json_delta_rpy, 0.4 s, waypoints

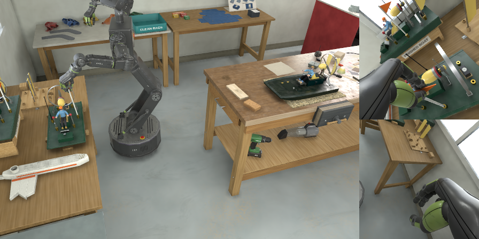R 301 -361 295, 0 0 -100, 58 82 0, 24, tips 15 28 124, 24 66 125, 6 66 125, -10 40 66, -22 39 60. L 323 658 253, 1 -1 -100, -97 -25 -1, 0, tips 15 -39 124, 24 -50 126, 6 -51 125, -10 -42 56, -22 -41 51. Base. Camera -189 2244 1231, -9 -78 -62, -99 11 1

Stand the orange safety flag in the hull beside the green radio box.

{"right": {"position": {"x": -0.2, "y": 0.1, "z": 0.1}, "rotation": {"roll": 0.1, "pitch": 0.1, "yaw": 0.0}, "thumb": {"thumb_x": 0.1, "thumb_y": -0.2, "thumb_z": 0.0}, "ring": {"ring_x": 0.0, "ring_y": 0.0, "ring_z": 0.1}, "little": {"little_x": 0.1, "little_y": 0.0, "little_z": 0.1}}, "left": {"position": {"x": -0.2, "y": -1.0, "z": -4.8}, "rotation": {"roll": -0.1, "pitch": 0.0, "yaw": 0.8}, "thumb": {"thumb_x": 2.0, "thumb_y": -13.2, "thumb_z": -4.0}, "index": {"index_x": -2.3, "index_y": 6.2, "index_z": -2.1}, "middle": {"middle_x": -0.5, "middle_y": 6.2, "middle_z": -3.1}, "ring": {"ring_x": -0.1, "ring_y": -0.3, "ring_z": -0.1}, "little": {"little_x": 0.4, "little_y": 0.0, "little_z": -0.1}}}
